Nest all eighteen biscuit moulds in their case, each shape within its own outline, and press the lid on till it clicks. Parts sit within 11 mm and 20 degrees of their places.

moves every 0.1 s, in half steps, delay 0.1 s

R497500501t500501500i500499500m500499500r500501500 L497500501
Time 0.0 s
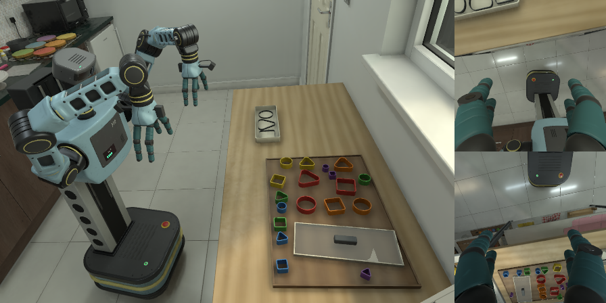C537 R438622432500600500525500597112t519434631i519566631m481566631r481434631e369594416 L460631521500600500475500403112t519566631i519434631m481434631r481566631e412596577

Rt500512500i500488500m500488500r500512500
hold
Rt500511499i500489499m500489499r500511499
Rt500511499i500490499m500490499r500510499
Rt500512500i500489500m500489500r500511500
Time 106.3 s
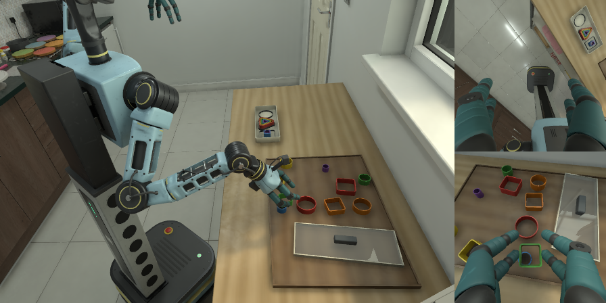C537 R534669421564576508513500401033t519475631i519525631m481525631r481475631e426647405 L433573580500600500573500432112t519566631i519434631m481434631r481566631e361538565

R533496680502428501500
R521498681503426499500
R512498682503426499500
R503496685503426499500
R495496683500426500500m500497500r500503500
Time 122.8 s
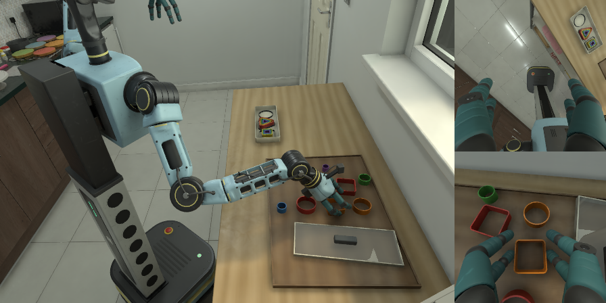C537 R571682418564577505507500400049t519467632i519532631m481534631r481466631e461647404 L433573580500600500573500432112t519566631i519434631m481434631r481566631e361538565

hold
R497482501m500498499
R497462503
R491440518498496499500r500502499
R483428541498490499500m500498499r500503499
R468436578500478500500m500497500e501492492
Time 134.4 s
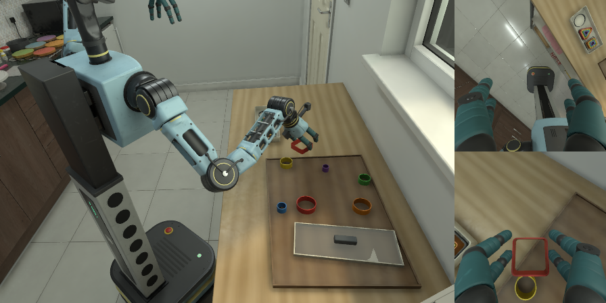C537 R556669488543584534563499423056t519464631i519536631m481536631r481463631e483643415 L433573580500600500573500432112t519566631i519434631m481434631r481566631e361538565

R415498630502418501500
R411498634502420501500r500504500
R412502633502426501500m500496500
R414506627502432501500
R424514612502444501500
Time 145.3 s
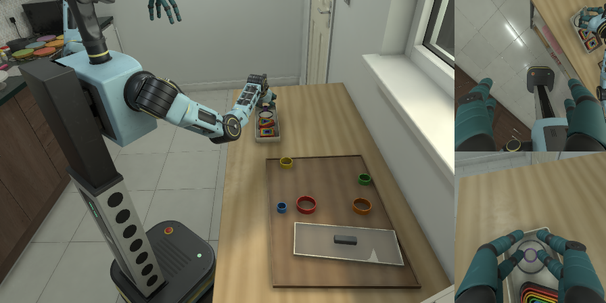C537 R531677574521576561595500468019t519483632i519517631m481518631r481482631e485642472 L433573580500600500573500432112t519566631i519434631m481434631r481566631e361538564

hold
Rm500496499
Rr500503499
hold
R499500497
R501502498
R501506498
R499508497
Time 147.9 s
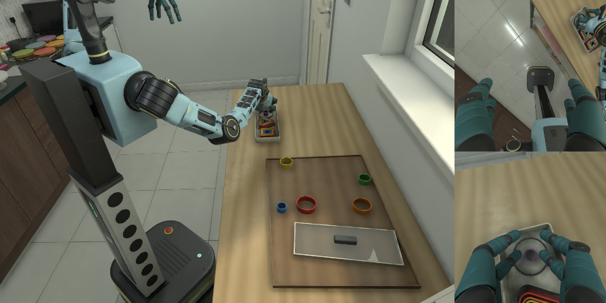C537 R531681574521576561595500468029t519478631i519522631m481522631r481478631e485642472 L433573580500600500573500432112t519566631i519434631m481434631r481566631e361538564

R526444409500514500500
R537460372500520500500t500495500i500506501m500506500r500494500
R542478344500526500500
R541490329500532500500i500505500
R537496323500536500500m500502500
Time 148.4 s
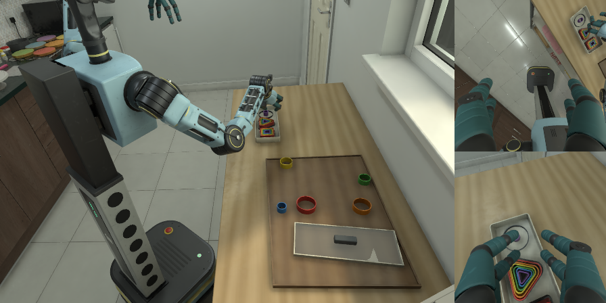C537 R537671556527576559591500459036t519474631i519526631m481526631r481474632e488645457 L433573580500600500573500432112t519566631i519434631m481434631r481566631e361538565

R532498321498538499500
R525498320498540499500
R522500319497542501500
R515500318497544501500e454494374
R511500319497546501500
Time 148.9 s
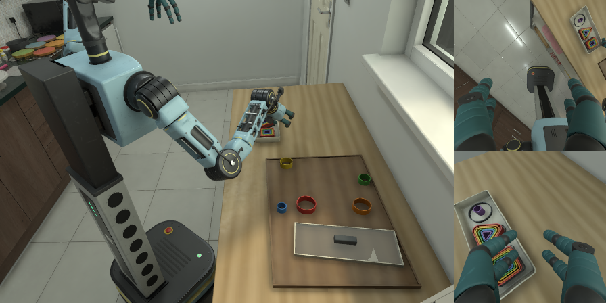C537 R544671518542576550576500435039t519473631i519528631m481528631r481472632e481649426 L433573580500600500573500432112t519566631i519434631m481434631r481566631e361538565

R505498318498546499500
R498498318498548499500
R492498318498548499500
R486500317498550499500
R477500318498550499500e386488436
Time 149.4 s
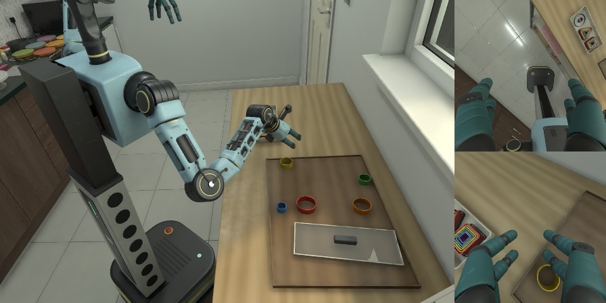C537 R545670483555576535553501415039t519473631i519528631m481528631r481472632e465647406 L433573580500600500573500432112t519566631i519434631m481434631r481566631e361538565

R472500318497550501500e383486448
R464500317497550501500e377480457
R459500319497548501500e375478469
R454500326496546498500e375474477
R450502337496542498500e382472487
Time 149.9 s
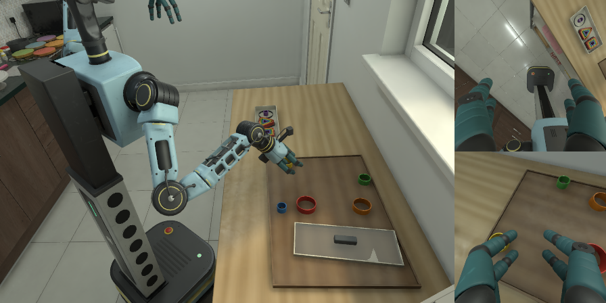C537 R540671448562577517524501403039t519473631i519528631m481528631r481472632e441644397 L433573580500600500573500432112t519566631i519434631m481434631r481566631e361538565

R452504358498536499500e396472495
R456508379497530501500
R466514408497522501500e432492518
R474520436497516501500e449508531
R483518463e468514530
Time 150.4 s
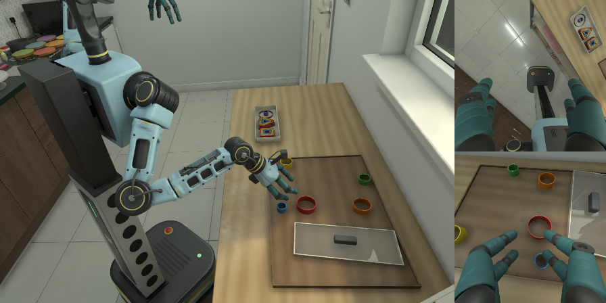C537 R532672424564577503504500400039t519473631i519528631m481528631r481472632e424640398 L433573580500600500573500432112t519566631i519434631m481434631r481566631e361538565

R490514483
hold
hold
hold
hold
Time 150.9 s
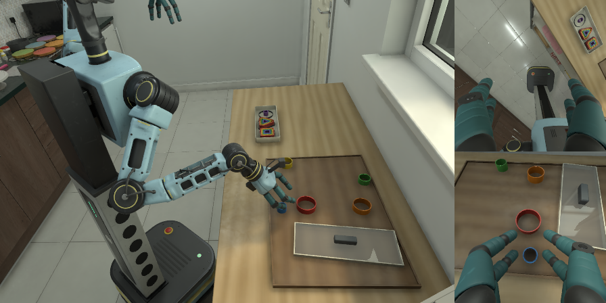C537 R530674421564577500501500400039t519473631i519528631m481528631r481472632e422642401 L433573580500600500573500432112t519566631i519434631m481434631r481566631e361538565

R498508499
R498518499501500498500
R498530499
R498534499t500503500i500496500m500496500r500504500
R498532499t500508498i500489498m500489497r500512497
R498526499t500503500i500497500m500497500r500504500
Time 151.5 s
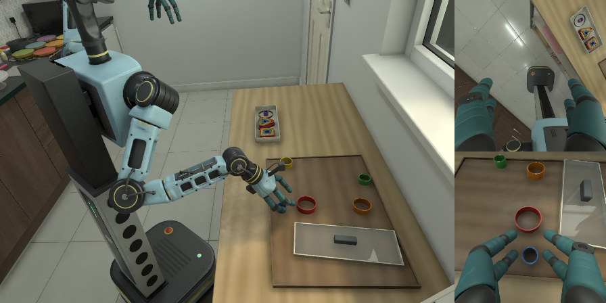C537 R531679420565576501501500400036t519474631i519526631m481526631r481473631e421643403 L433573580500600500573500432112t519566631i519434631m481434631r481566631e361538565

Rt500509498i500488497m500487497r500513496
Rt500498501i500502501m500503501r500497501
Ri500503501m500503501
R498502499t500499500i500502501m500500501r500500501
Rt500501500i500501501
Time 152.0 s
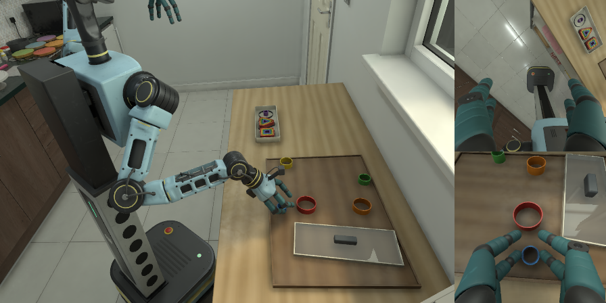C537 R530681421565576501501500400027t519478631i519521630m481523631r481477631e420643403 L433573580500600500573500432112t519566631i519434631m481434631r481566631e361538565

R498500499
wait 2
R498482499m500498499
R501462503
R510438519500496500500r500502499e525494480
R521426543500490500500e551500475
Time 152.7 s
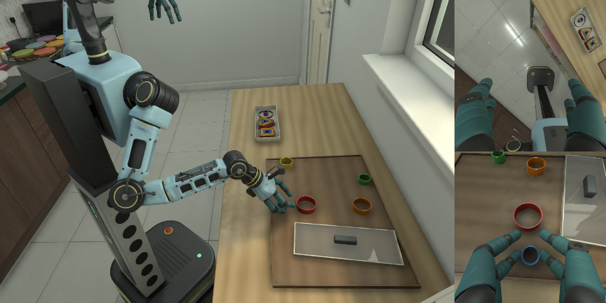C537 R531679421565576501501500400027t519479631i519522631m481522631r481478632e422643402 L433573580500600500573500432112t519566631i519434631m481434631r481566631e361538565

R539436585500480500500m500498500e583512477
R554456621500470500500e609522488
R560476650500462500500e626526499
R560488665500456500500e632522510
R551494672501454498500e632516519
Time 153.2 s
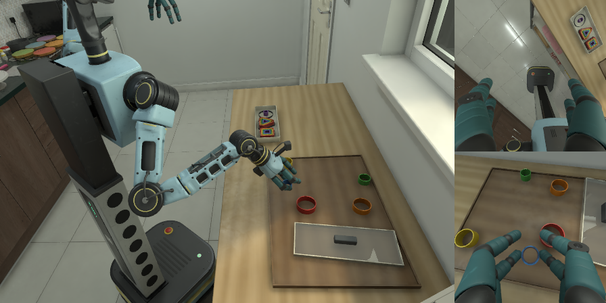C537 R539669441563577511517500401027t519479631i519522631m481522631r481478631e442646400 L433573580500600500573500432112t519566631i519434631m481434631r481566631e361538565

R543496675501452498500
R534496678501450498500r500502500
R526496681500450500500m500497499
R519496682502450501500r500503500
R512496684502450501500
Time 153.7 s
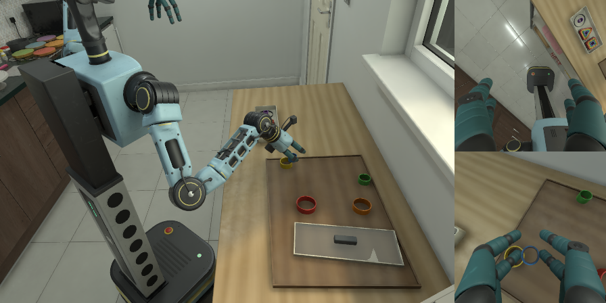C537 R547669472558577528544499410027t519479631i519522631m481522631r481478631e462648406 L433573580500600500573500432112t519566631i519434631m481434631r481566631e361538565

R504496683503450499500r500503499
R495498683503450499500e587494594
R488498683503452499500
R481496684502452501500r500503499
R473496683503454499500
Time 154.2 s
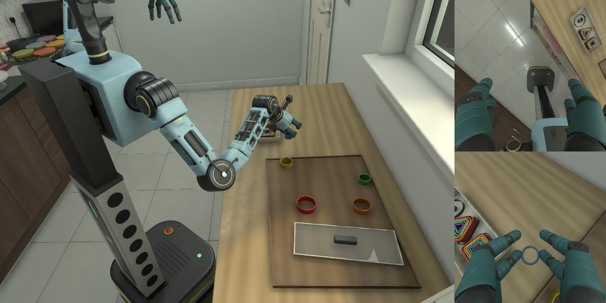C537 R548669508546577544570500429027t519479631i519522631m481522631r481478631e480648423 L433573580500600500573500432112t519566631i519434631m481434631r481566631e361538565

R466496685503456499500
R458496684503458499500
R452496683503460499500r500503499
R446498677503464499500
R444502665503468499500r500504499
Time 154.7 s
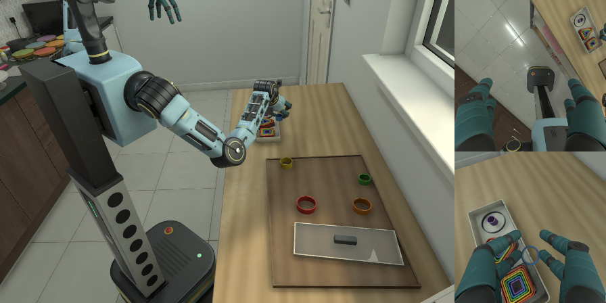C537 R541669547530577556588500453027t519479631i519522631m481522631r481478631e488646454 L433573580500600500573500432112t519566631i519434631m481434631r481566631e361537564

R446510644503474499500
R451520620503478499500m500497500
R462530584
R473534550
R484528524
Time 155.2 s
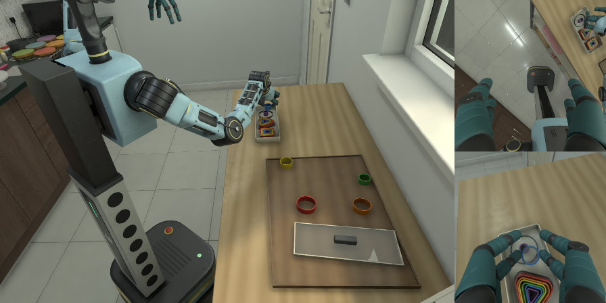C537 R532673571521577560594500467027t519479631i519522631m481522632r481479631e486641471 L433573581500600500573500432112t519566631i519434631m481434631r481566631e361537564

R492518510500498500500
R494508504500498500500m500496499
R497502501
hold
hold
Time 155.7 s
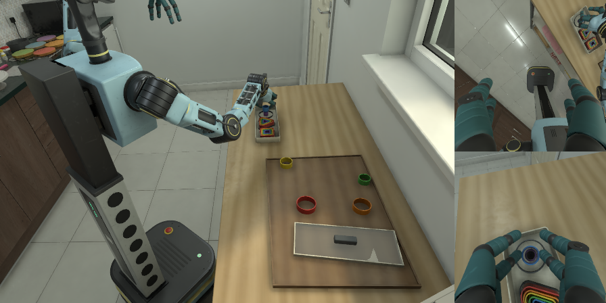C537 R531676574521577561595500468027t519479631i519522631m481522632r481479631e485641472 L433573580500600500573500432112t519566631i519434631m481434631r481566631e361537564

R498500499
R498504499
R498508499m500496498
R498512499r500503500
R498516499
R498520499
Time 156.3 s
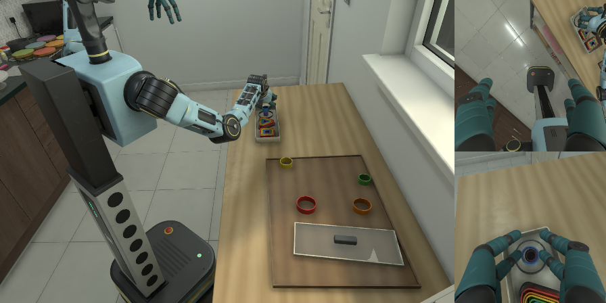C537 R531678574520577561595500468027t519479631i519522631m481521631r481478631e485642472 L433573580500600500573500432112t519566631i519434631m481434631r481566631e361537565

R499522497r500504499
R499522497
R499518497
R498514499t500495500i500504500m500502500r500499499
Rm500503500r500498499
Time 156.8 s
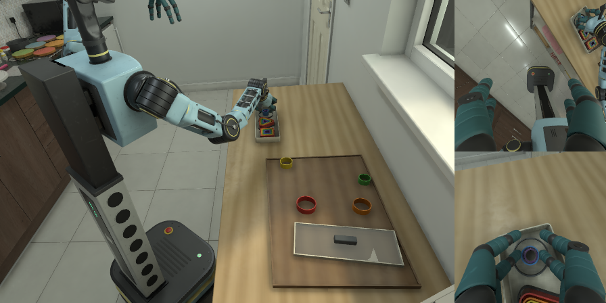C537 R531682574520577561595500468029t519478631i519523631m481522631r481478631e484642472 L433573580500600500573500432112t519566631i519434631m481434631r481566631e361537565

Rm500503500r500498499
Rm500503500r500497500
hold
hold
R499480497
R500460494r500499500
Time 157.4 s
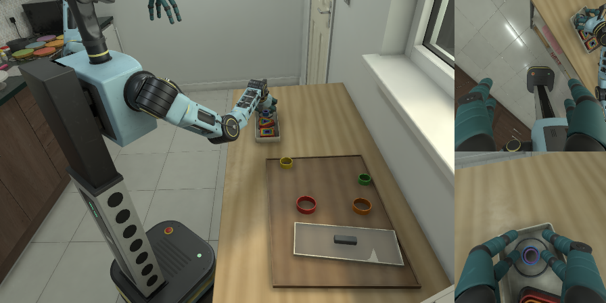C537 R531682574520577561595500468036t519474631i519526631m481526631r481475631e484642472 L433573580500600500573500432112t519566631i519434631m481434631r481566631e361537565

R512440477500504500500e521494480
R527432450500510500500
R549444412500518500500
R567462378500526500500t500494500i500506499m500506500r500494500
R581480354500534500500
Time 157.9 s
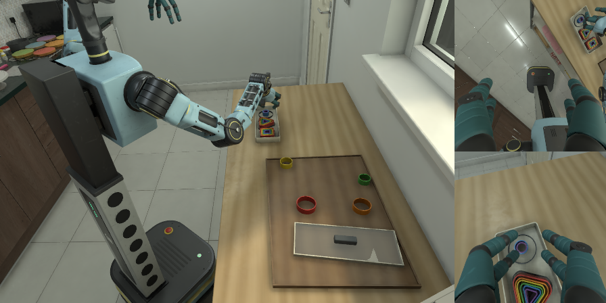C537 R537672563525577559592500461038t519473631i519527631m481527631r481473631e488643464 L433573580500600500573500432112t519566631i519434631m481434631r481566631e361538564

R585490343500540500500t500496500i500505500
R590496338500544500500r500498500
R590498336500548500500
R590500336498550499500e502500410
R590500336498552499500
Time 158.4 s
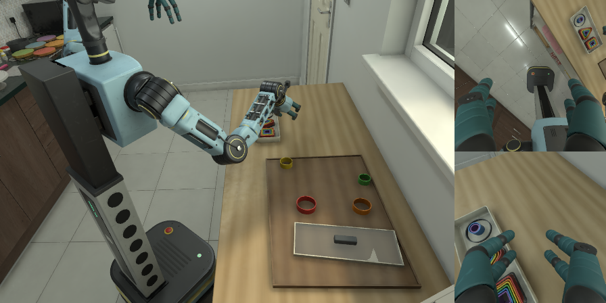C537 R553671536539576552579501439047t519469631i519532631m481531631r481469631e489646448 L433573580500600500573500432112t519566631i519434631m481434631r481566631e361538564

R590498336498554499500
R588498335498554499500
R588498335498554499500
R588500335498554499500
R588500335498554499500e503486456
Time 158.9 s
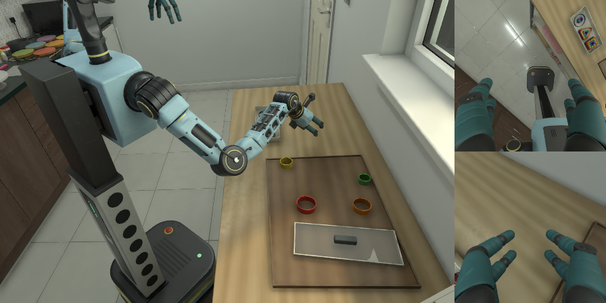C537 R573671501555577533551500414047t519469631i519532631m481531631r481469631e488645431 L433573580500600500573500432112t519566631i519434631m481434631r481566631e361538565

R588500335498554499500e507482462
R589498333498552499500e511478468
R587498333499550497500e514476476
R585498338499546497500e518474482
R580500345498542499500e523472486
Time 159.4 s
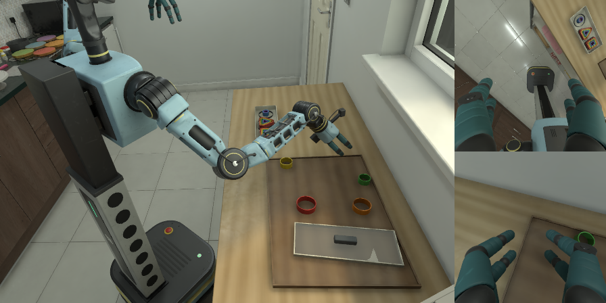C537 R591671469563577513520500402047t519469631i519532631m481531631r481469631e490641425 L433573580500600500573500432112t519566631i519434631m481434631r481566631e361538565

R571502363500534500500e525472493
R559506381500528500500e523474496
R542512411498520499500
R529516438
R515516463498508499500
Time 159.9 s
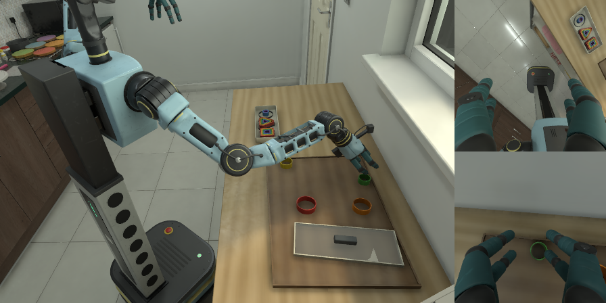C537 R603673448564577502502500400047t519469631i519532631m481531631r481469631e494636424 L433573580500600500573500432112t519566631i519434631m481434631r481566631e361538565

hold
hold
hold
hold
hold
R498508499501500498500
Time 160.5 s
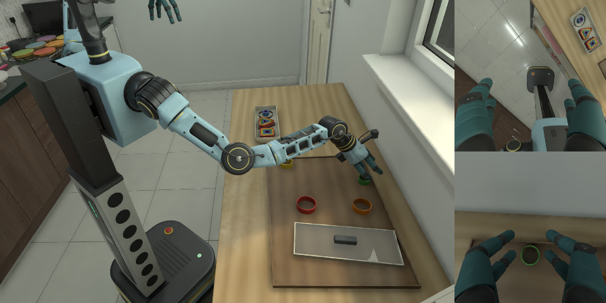C537 R604674445564577500501500400047t519469631i519532631m481531631r481469631e495636424 L433573580500600500573500432112t519566631i519434631m481434631r481566631e361538565

R498518499
R498530499
R498534499t500503500i500496500m500497500r500503500
R498532499t500509498i500487497m500488498r500513498
R496524500t500503500i500497500m500497500r500503500
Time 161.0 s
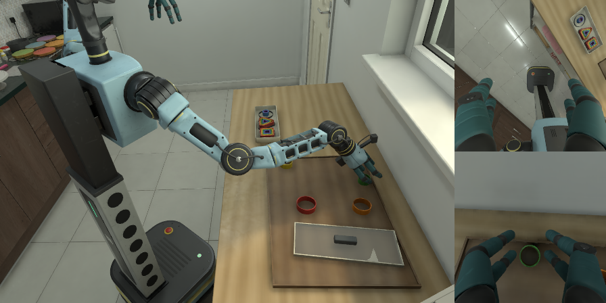C537 R604680445564576501501500400040t519472631i519528631m481528630r481472631e494637425 L433573580500600500573500432112t519566631i519434631m481434631r481566631e361538565

R496514500t500510498i500484496m500485497r500515496
Rt500498501i500503501m500503501r500497501
Rt500497501m500503501r500496501
R498502499t500497501i500505502m500501501r500498501
Rm500499501r500500501
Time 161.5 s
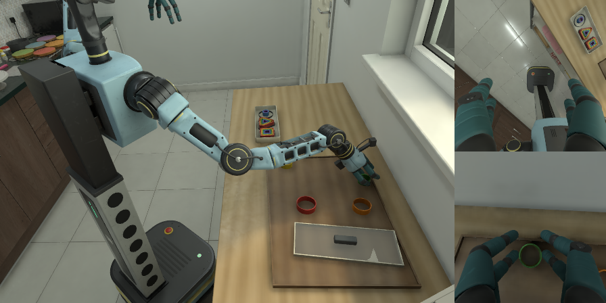C537 R604682445564576501501500400035t519474631i519525631m481527631r481473631e494638426 L433573580500600500573500432112t519566631i519434631m481434631r481566631e361538565

R498498499r500502500
hold
Rm500499500
hold
hold
hold
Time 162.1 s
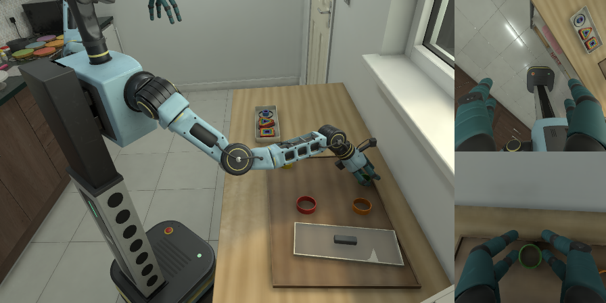C537 R604682445564576501501500400035t519474631i519525631m481526632r481474631e494638426 L433573580500600500573500432112t519566631i519434631m481434631r481566631e361538565

hold
Rr500502500
R497494501m500498499
R497480501
R495462502
R488442514500498500500
R478430534500494500500
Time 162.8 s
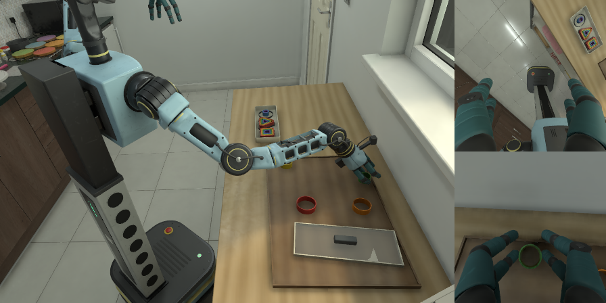C537 R604679446564576501501500400035t519474631i519525631m481526631r481474631e494637425 L433573580500600500573500432112t519566631i519434631m481434631r481566631e361538565

R458436571500488500500
R439452607500482500500m500498500e485516500
R424472633500476500500r500502499e482522508
R417486646500472500500r500503499
R415494651500468500500
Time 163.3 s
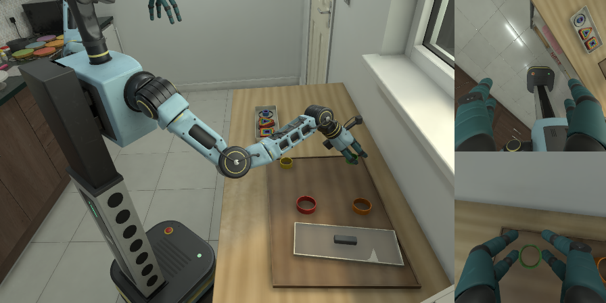C537 R593669465564576508512500401035t519474631i519525631m481526631r481474631e491640425 L433573580500600500573500432112t519566631i519434631m481434631r481566631e361538565

R412498652502466501500
R412498654502462501500
R412498654502460501500m500497499e493518538
R412498654500460500500r500502500e497514544
R411498656500460500500e499512549
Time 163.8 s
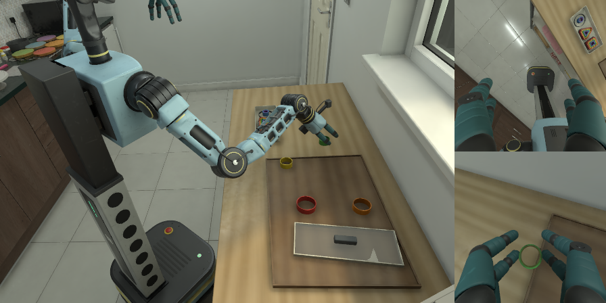C537 R578669492561576521533500406035t519474631i519525631m481526631r481475631e489644430 L433573580500600500573500432112t519566631i519434631m481434631r481566631e361538565

R411498656502458501500
R411498656502458501500
R412498654502458501500
R412498654500458500500r500503500
R412498654502460501500e500498580
